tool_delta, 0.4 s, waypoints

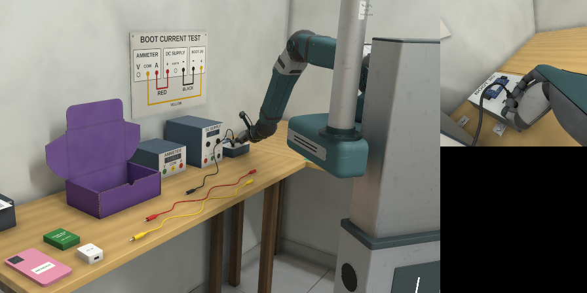R 67 495 1711, -74 59 32, 44 7 90, 1, tips 22 34 107, 19 56 109, 6 45 63. Base. Camera 544, 1 28 96, 100 -3 0

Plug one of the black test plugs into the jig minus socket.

R504499500500501500499t499520486i504479484m500500500 B500500500
